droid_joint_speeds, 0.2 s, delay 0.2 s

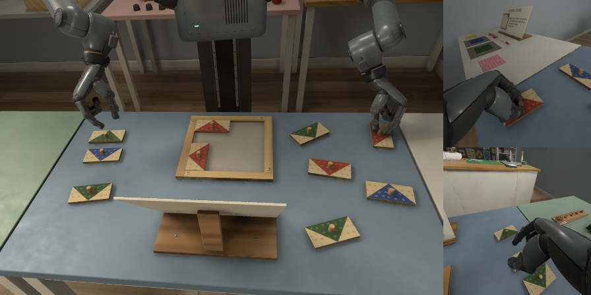R joints 115 119 -121 135 -120 56 -71, 464 -305 131, 30 36 -88, 63 -77 -10, 15, tips 17 24 124, 25 68 125, 6 44 74, -13 40 66. L joints -32 69 21 124 -142 64 -79, 446 424 24, 41 -24 -88, -38 -92 7, 0, tips 17 -34 124, 24 -57 125, 6 -44 72, -13 -40 63. Torso joints 625. Camera 1103 20 620, -72 -4 -69, 1 100 -7

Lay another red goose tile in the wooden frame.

[0.00, 0.02, 0.00, 0.00, 0.00, -0.01, -0.01, 0.84, 0.000, 0.000, 0.000, 0.000, 0.000, 0.000, 0.000, 0.000, 0.000, 0.000, 0.000, 0.000, -0.02, 0.06, 0.20, 0.10, 0.15, 0.15, 0.00, 1.00, 0.000, 0.000, 0.000, 0.000, 0.000, 0.000, 0.000, 0.000, 0.000, 0.000, 0.000, 0.000, 0.000]
